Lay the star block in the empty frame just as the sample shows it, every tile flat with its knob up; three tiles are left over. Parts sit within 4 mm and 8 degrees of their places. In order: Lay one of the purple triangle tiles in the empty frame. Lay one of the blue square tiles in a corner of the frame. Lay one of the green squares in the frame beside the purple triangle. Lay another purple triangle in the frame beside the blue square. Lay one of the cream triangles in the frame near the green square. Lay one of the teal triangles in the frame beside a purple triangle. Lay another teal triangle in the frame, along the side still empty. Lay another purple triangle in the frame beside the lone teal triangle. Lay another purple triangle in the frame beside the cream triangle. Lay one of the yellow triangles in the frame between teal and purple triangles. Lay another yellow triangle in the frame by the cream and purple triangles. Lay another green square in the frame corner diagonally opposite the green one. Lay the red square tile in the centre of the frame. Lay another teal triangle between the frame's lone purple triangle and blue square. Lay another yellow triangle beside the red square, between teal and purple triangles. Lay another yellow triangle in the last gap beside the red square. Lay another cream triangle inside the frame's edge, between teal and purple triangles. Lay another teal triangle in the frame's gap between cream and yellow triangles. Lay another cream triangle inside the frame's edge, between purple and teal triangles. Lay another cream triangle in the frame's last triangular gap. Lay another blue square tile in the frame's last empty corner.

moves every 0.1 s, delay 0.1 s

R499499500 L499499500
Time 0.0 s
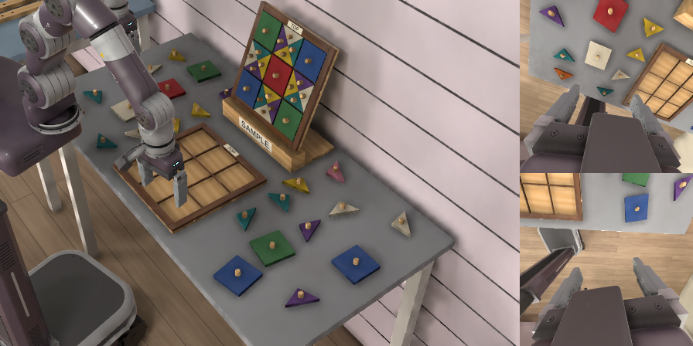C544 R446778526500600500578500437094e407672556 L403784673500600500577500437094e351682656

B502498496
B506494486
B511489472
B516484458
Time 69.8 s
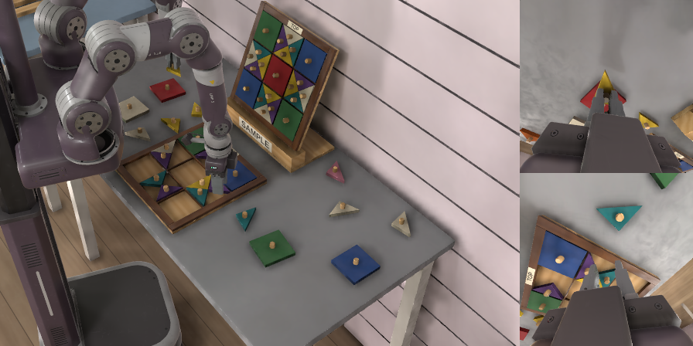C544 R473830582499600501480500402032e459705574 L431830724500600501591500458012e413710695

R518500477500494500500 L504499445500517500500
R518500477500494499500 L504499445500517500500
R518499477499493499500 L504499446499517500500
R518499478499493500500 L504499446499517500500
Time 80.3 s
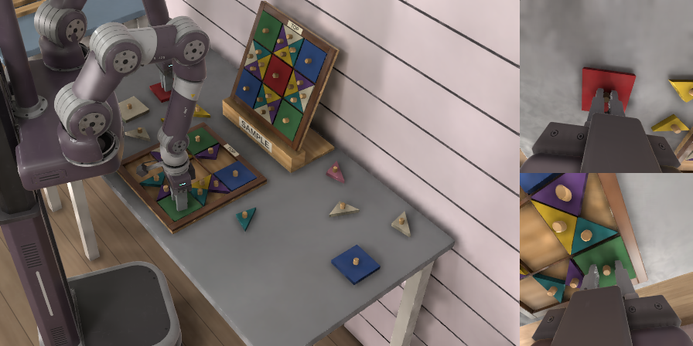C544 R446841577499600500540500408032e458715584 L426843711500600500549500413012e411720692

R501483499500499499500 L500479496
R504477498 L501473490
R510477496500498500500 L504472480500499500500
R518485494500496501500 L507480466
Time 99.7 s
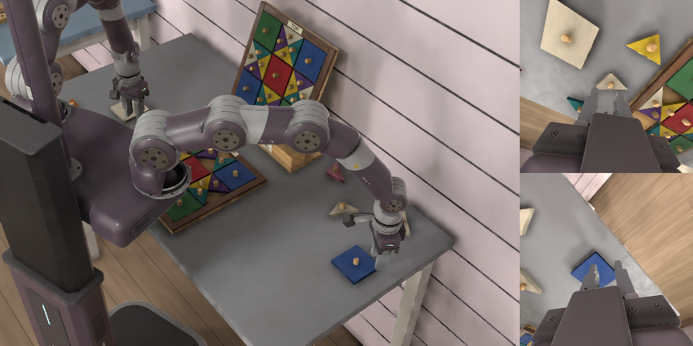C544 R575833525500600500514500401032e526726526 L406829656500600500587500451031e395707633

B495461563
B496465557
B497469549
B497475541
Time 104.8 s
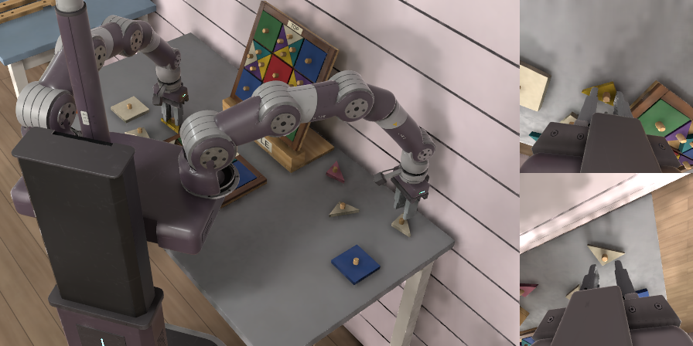C544 R594833563500600500543500410032e547726549 L434843668500600501587500451031e413737622

hold
hold
L499495499
L499487499
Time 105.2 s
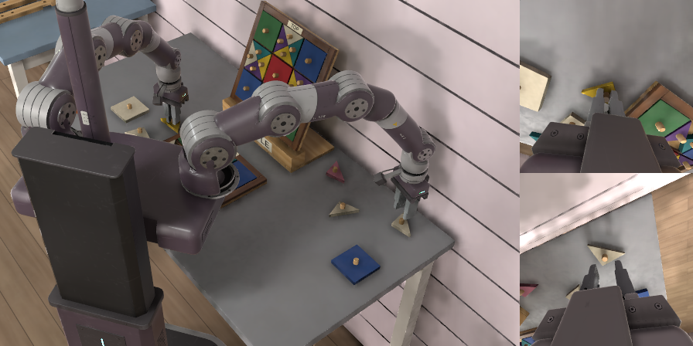C544 R595833563500600500543500410032e547726549 L434843669500600501587500451012e413737622

L501478495
L505472489
L511474480499501500500
L518483468499502500500
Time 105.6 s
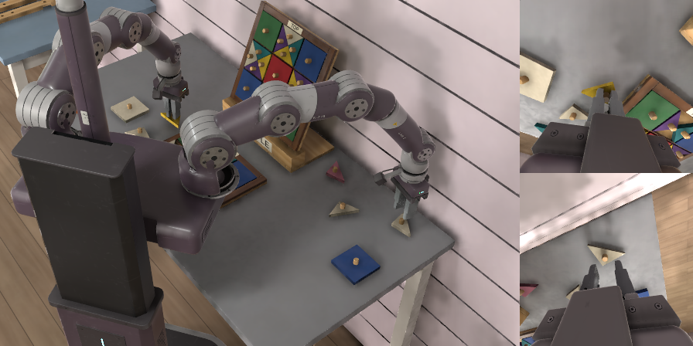C544 R594833563500600500543500410032e547726549 L435834667500600501587500451012e413729620

L524491459500502500500
L527496453500502500500
L527499452499503500500
L527500453499503500500
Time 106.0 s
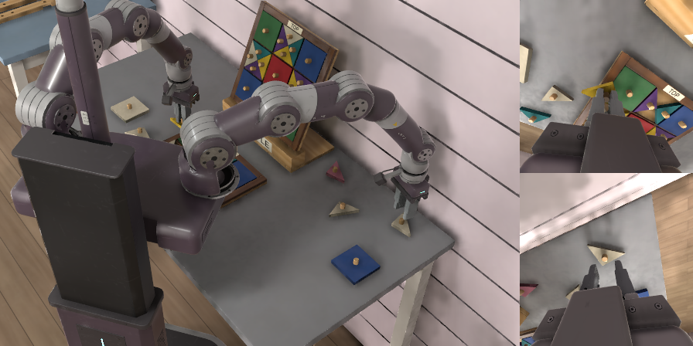C544 R595833562500600500543500410032e547726549 L446830650500600502586501448012e420719612

L527500453499503500500
L527500453499503499500
L524502458499503499500
L519507466
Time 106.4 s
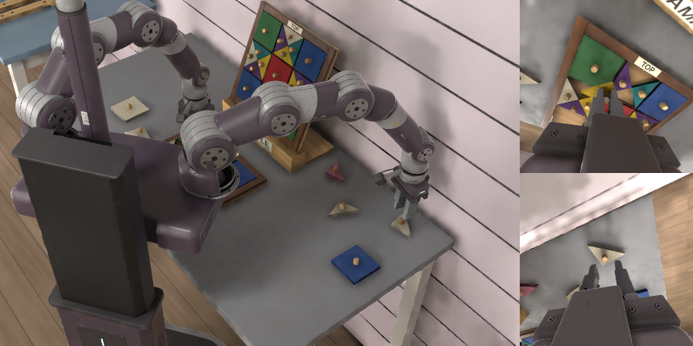C544 R595833563500600500543500410032e547726549 L458830630500600501583501444012e429716601

L512510477
L506510489
L501506496
hold
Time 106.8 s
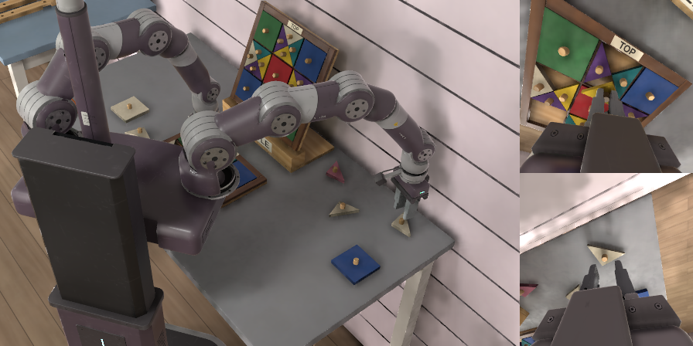C544 R595833563500600500543500410032e547726549 L465834620500600500582500443012e434718596

hold
L499499500500501500500
hold
hold
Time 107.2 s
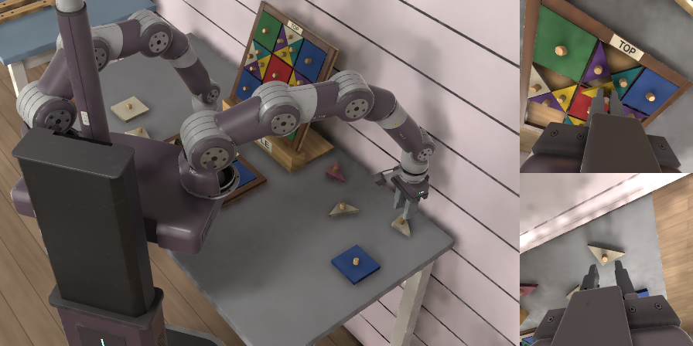C544 R594833563500600500543500410032e547726549 L465834620500600500582500443012e435718596

R499504501 L499500502
R500509502500499500500 L499501504
R501514502 L499503504
R500515501 L498504502
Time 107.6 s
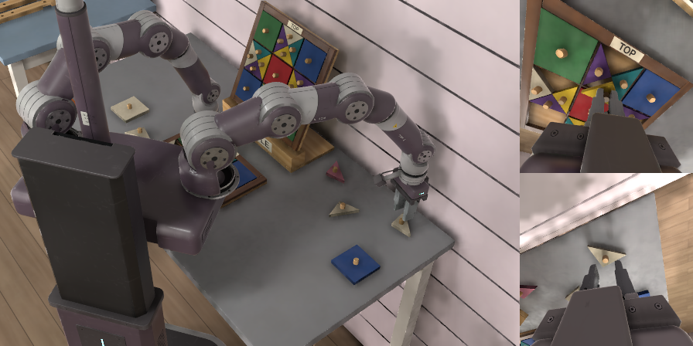C544 R595835563499600500544500410032e547728549 L465835621500600500582500442012e435719597

R500515500 L498505500
R499512500 L498506500
R498508499 L499508499
R499505499 L499508499
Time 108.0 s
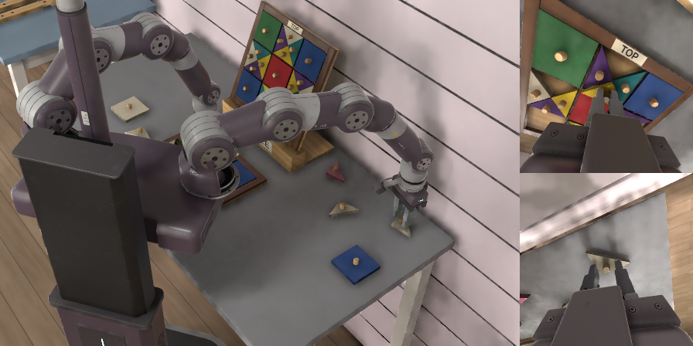C544 R595842564499600500544500410032e548735550 L465837622500600500582500442012e435721597

L499506500
L499503500
L499501499
hold
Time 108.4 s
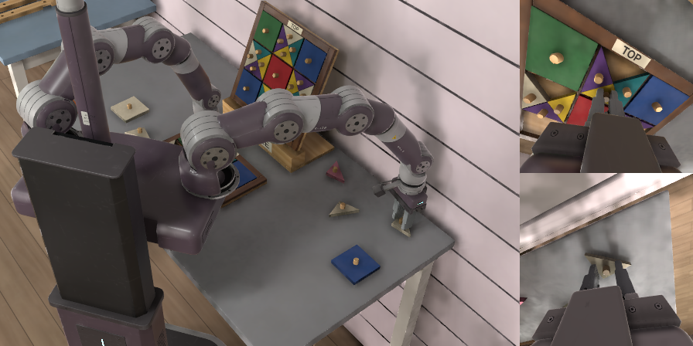C544 R595844563499600500544500410032e548737550 L465840622500600500582500442012e435724598

L499500499500501500500
hold
hold
hold
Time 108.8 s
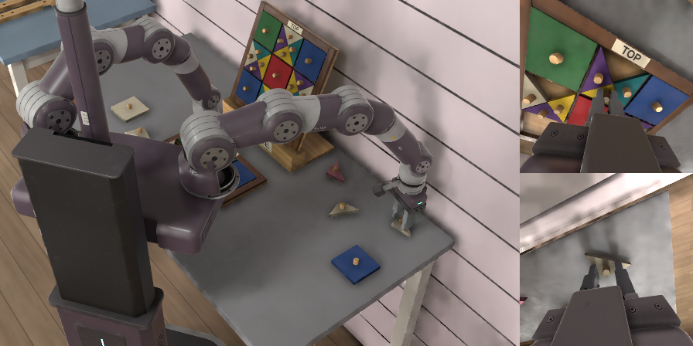C544 R595844563500600500544500410032e548736550 L465840622500600500581500442012e435724598

R498498500
R497498500
hold
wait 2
R499499499500500500468 L498500499500500500520
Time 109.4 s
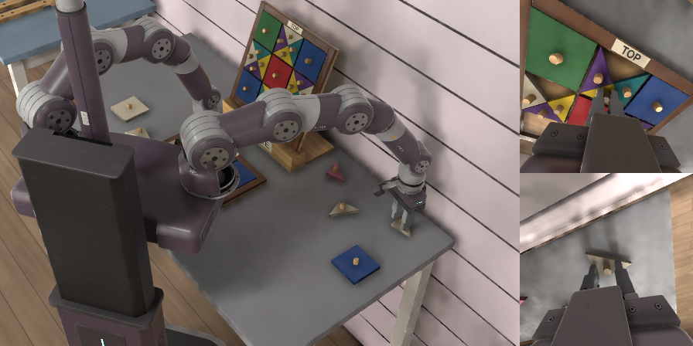C544 R595843564500600500544500410032e548736550 L465840622500600500581500442012e435724598

hold
hold
hold
R498494500 L499495499
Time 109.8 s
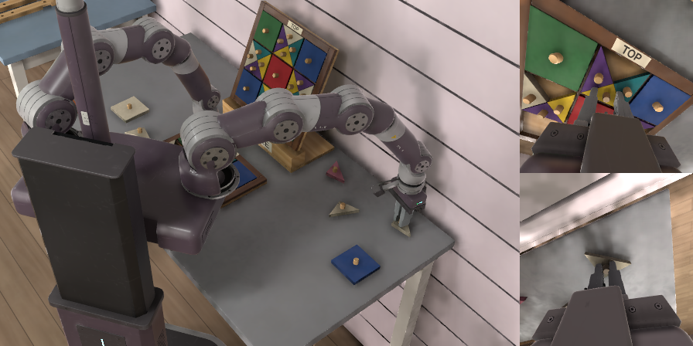C544 R595844564499600500544500410013e548736550 L465841622500600500581500442032e435724598

R498486499 L499488499
R495478500 L497481500
R488471502500499500500 L492475501500499500500
R477472505500497500500 L485478503
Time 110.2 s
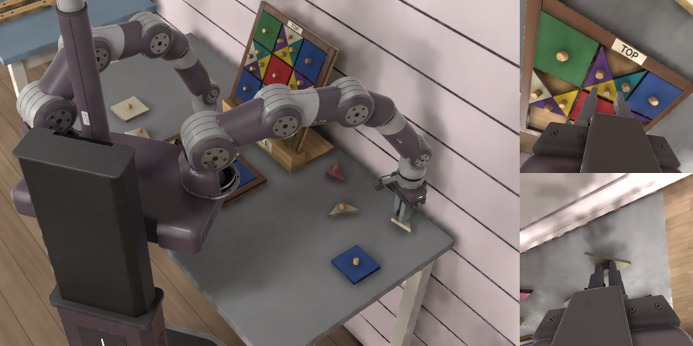C544 R594837564500600500544500410013e547731550 L464835622500600500581500442032e435720597

R463480509500495500500 L478486506500498500500
R453490513500494501500 L473493508500497500500
R449496515500493501500 L469498508500497500500
R447499516500492501500 L468499509500497500500
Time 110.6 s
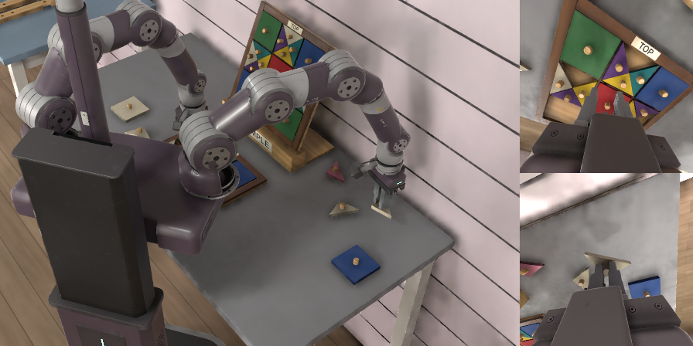C544 R577830568501600500551500414013e541716553 L454830625501600500583500445032e429713599

R447499517500493501500 L468499508500497501500
R447499519500493501500 L468499508500497501500
R447500520500493501500 L468499508500497500500
R448500521500493501500 L468500508500497500500
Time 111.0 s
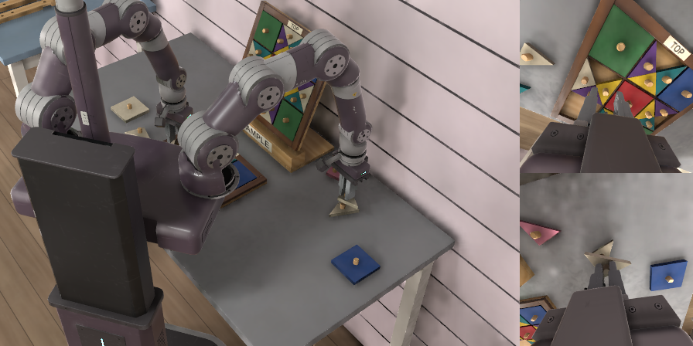C544 R555830576500600500560499420013e533708561 L441830629500600500586500449032e421710603

R449500522501493501500 L469499509500497500500
R449500524501492501500 L468499509501497501500
R449499526500492500500 L468500508501497501500
R450499526500493500500 L469500508500497500500
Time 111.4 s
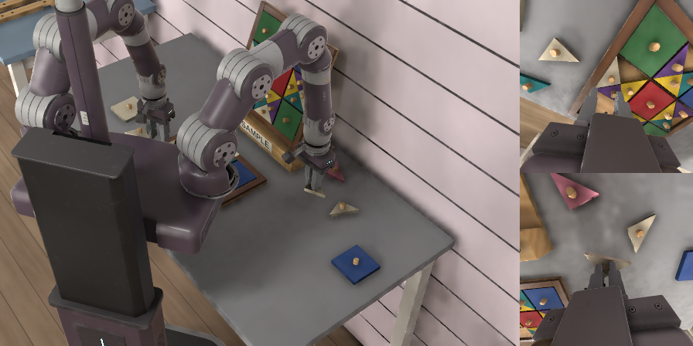C544 R534830586500600500568500427013e522705572 L427830633500600500588500453032e413709606

R451499527501493501500 L468499508500497500500
R450500528501493501500 L468499508500497501500
R452499530501493501500 L469499508500496501500
R452499531500492501500 L468499509500496500500
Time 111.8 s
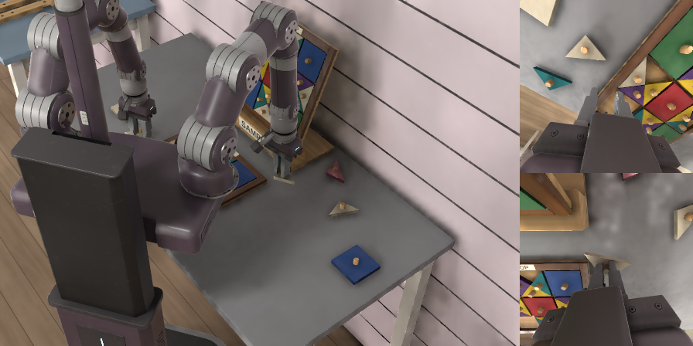C544 R513830597501600500575499434013e507704583 L413830637501600500590500457032e404708610

R453499532500492501500 L468499509500497500500
R454500532500493501500 L469500508500497501500
R455500533501493501500 L469500508501497501500
R457499534501493501500 L470499508501497501500
